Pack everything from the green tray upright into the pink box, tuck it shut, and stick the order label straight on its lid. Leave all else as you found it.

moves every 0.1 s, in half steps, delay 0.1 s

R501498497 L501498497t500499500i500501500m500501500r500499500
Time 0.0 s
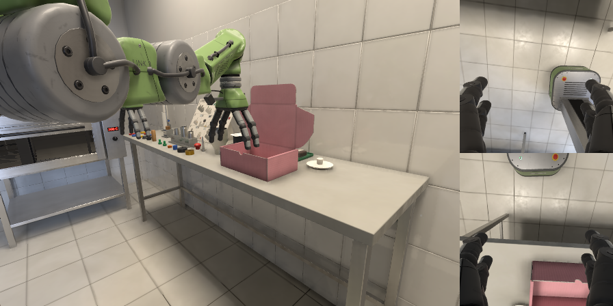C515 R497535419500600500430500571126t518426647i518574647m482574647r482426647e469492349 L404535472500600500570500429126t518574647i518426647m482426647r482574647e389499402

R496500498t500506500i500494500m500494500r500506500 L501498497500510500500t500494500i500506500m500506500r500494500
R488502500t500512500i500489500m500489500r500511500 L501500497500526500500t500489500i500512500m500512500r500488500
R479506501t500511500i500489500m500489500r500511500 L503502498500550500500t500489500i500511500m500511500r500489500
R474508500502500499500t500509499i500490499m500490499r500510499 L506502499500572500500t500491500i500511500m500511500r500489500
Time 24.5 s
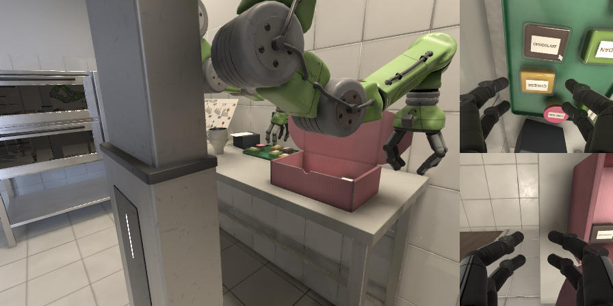C515 R607549388503600503437500577032t518476646i518524646m482524647r482476646e538508354 L555563542491598520427507432075t518546646i518454647m482454647r482546647e508493473

hold
L499500498500500500500
L499510498t500495500i500505500m500505500r500495500
L499524498
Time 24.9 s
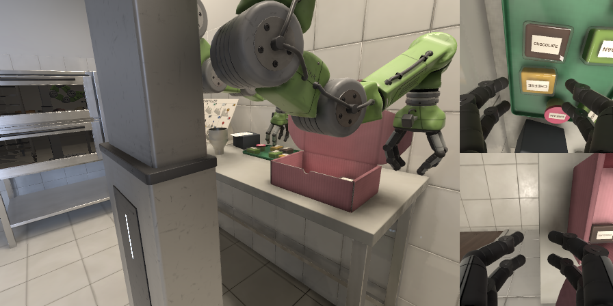C515 R607549388503600503437500577032t518476646i518524646m482524647r482476646e538508354 L555563542491598520427507433075t518546646i518454647m482455647r482546647e508493473

L499532498t500495500i500505500m500505500r500495500
L499532498t500495500i500505500m500505500r500495500
L499524498t500495500i500505500m500505500r500495500
L499514498t500495500i500505500m500505500r500495500
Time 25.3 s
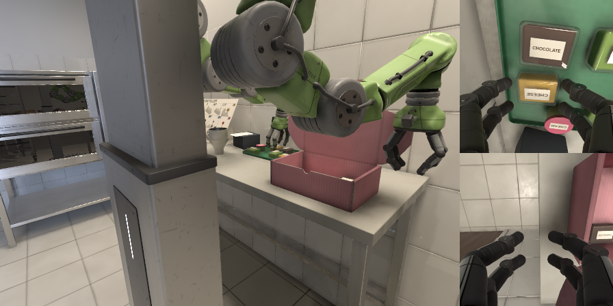C515 R607549388503600503437500577032t518476646i518524646m482524647r482476646e538508354 L555570542491598520427507432062t518539647i518461647m482461647r482539647e508495474

L499504498t500500501i500505500m500501500r500495500
Lt500497500m500504500
Lt500493499i500509499m500510499r500491499
Lt500489498i500514498m500515498r500486498
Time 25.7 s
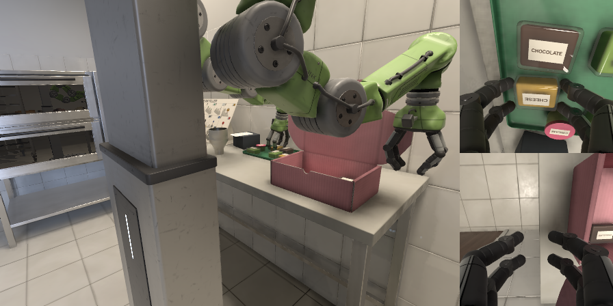C515 R607549388503600503437500577032t518476646i518524646m482524647r482476646e538508354 L555571542491598520427507433058t518537647i518463647m482463647r482537647e509495474

hold
L497490497
L497468497
L491450487500506500500e486510483
L479444463500514500500e468528462
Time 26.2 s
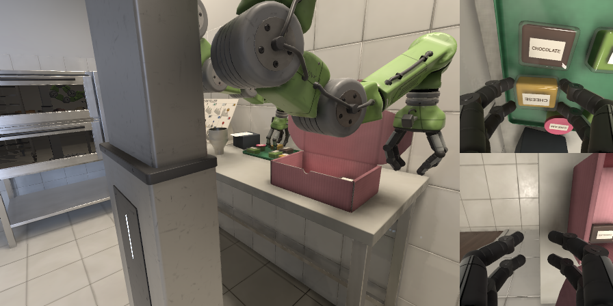C515 R607549388502600502437500577032t518476646i518524646m482524647r482476646e538508355 L554565541491598520426507434057t518537647i518463647m482463647r482537647e507495472

L461452433500524500500
L446458409500536500500
L437470393498544501500
L441474388498546501500
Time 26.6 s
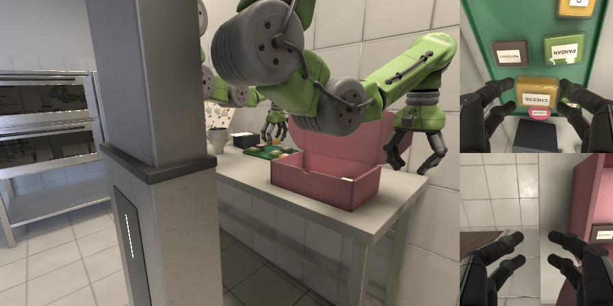C515 R606549388502600502437500577032t518476646i518524646m482524647r482476646e538508354 L545557525497597522412508452057t518537647i518463647m482463647r482537647e493504456

L448478387498546501500
L452480386498548501500
L457482382497552503500
L463482379497552503500
